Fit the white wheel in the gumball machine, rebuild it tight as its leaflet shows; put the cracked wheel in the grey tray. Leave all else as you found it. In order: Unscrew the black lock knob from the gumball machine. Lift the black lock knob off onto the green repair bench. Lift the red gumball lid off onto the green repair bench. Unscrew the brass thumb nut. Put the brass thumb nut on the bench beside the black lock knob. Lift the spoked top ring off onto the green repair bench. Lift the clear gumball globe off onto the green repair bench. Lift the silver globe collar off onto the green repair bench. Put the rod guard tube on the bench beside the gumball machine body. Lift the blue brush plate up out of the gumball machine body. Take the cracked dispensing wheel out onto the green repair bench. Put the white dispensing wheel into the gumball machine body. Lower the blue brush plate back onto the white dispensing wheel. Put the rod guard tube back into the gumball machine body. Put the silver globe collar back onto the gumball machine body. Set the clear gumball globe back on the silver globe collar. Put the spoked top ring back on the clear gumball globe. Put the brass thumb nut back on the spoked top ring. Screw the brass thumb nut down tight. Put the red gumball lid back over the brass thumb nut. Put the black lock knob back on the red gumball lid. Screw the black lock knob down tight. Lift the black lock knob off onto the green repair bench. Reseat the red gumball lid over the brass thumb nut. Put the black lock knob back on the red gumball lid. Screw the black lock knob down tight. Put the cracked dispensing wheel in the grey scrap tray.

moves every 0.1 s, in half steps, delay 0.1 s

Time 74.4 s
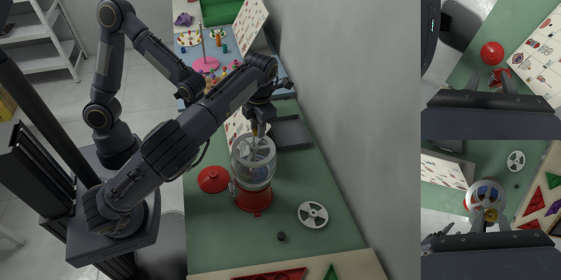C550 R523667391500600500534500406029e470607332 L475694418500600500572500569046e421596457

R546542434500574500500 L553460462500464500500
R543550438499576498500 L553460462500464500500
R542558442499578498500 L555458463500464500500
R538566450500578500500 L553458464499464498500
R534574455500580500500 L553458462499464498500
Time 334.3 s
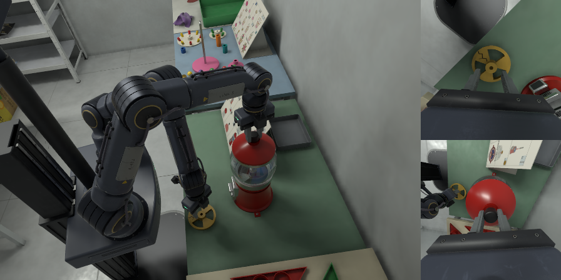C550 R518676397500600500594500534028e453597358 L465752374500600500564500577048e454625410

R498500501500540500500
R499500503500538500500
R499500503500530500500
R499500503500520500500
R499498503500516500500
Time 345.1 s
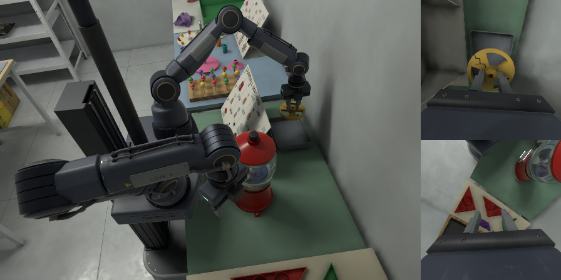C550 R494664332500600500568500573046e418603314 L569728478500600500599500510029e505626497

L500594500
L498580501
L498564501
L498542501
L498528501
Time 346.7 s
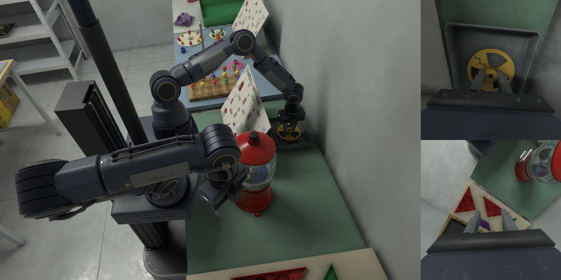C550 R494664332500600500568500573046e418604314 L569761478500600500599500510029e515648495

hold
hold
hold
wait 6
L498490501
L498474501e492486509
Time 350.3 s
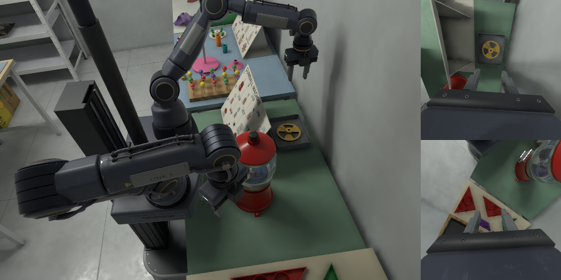C550 R494664332500600500568500573046e418603314 L569684478500600500599500510048e494611494

hold
hold
hold
hold
hold
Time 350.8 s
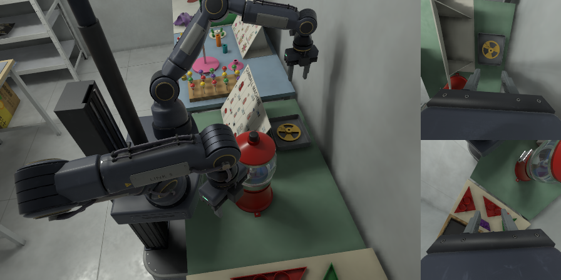C550 R494664332500600500568500573046e418603314 L569684478500600500599500510048e494611494

done
